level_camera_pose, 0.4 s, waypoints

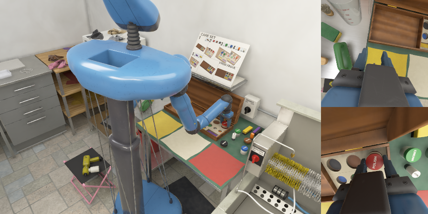R 474 1038 1339, 15 98 13, 67 0 -74, 49. L -7 922 1523, 42 83 37, 67 0 -75, 44. Base. Camera 1949, 0 56 83, 100 0 0
R618760585515598513567500426049 L498730631542583537567500425044 B500500500

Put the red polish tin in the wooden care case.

R618761584515598513567500426043
